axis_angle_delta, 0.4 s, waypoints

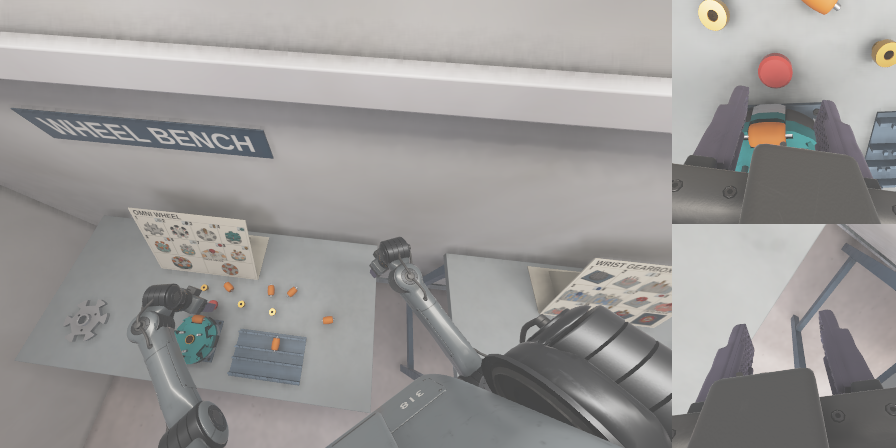R 300 -267 1001, 0 0 -100, 10 -99 0, 56. L 515 346 956, 0 0 -100, -77 -64 0, 57. Base. Camera 212 -30 1809, 36 -21 -91, -50 -87 0

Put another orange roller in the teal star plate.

right position: 0.0 0.0 0.0
left position: 4.3 -7.1 -3.5; rotation: -0.01 0.01 -1.00 21.5
base: 0.0 0.0 0.0
